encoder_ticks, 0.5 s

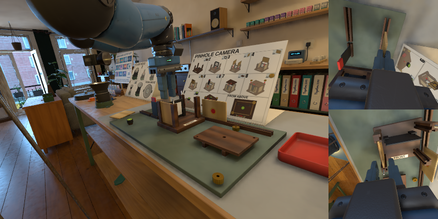R joints -34 18 84 0 -102 -56, 466 45 138, 0 0 -100, 100 -1 0, 24. L joints 4 28 65 0 -93 86, 606 256 123, 1 0 -100, 100 0 1, 4. Torso joints 821. Base. Camera 147 -376 240, 55 78 -28, 79 -60 -11
1661,2251,3008,2046,888,1415,24,2096,2372,2790,2047,988,3026,4,821,0,0,2048

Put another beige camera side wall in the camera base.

1805,2191,3112,2046,841,1270,24,1987,2373,2944,2049,828,3135,0,821,0,0,2048
